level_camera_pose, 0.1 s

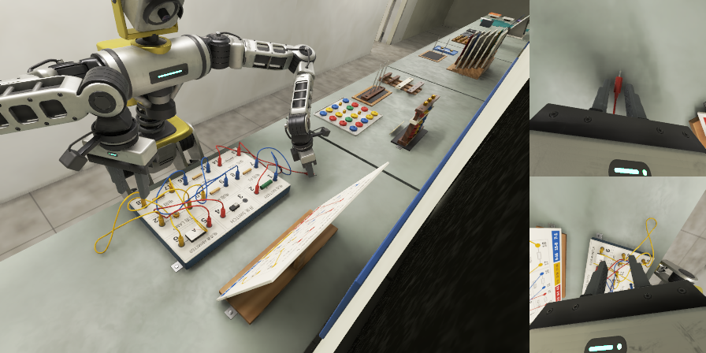R -222 425 401, 0 100 0, -98 0 21, 38. L 231 644 763, 37 93 6, 15 0 -99, 26. Base. Camera 1470, 7 67 74, 99 -11 0
R445606350500600500402500521038 L558661441537593506515500401026 B500500500

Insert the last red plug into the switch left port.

L558661441537593506515500401000
